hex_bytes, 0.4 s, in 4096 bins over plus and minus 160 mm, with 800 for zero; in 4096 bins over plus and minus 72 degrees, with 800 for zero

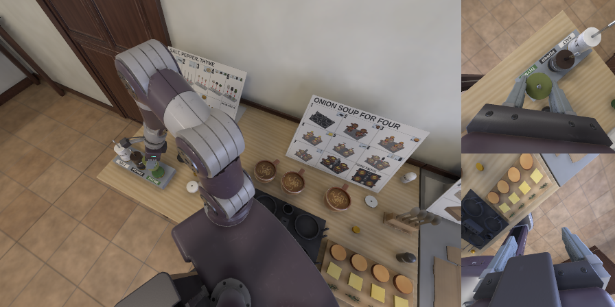R 436 516 -168, 1 100 -1, 57 -1 -82, 94. L -314 678 361, -41 91 -9, -22 0 98, 45. Base. Head 55 60. Camera 1690, 0 87 50, 100 0 0

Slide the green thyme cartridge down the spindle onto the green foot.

8008008008008008000007217F39DD800800800A4F800800800800800
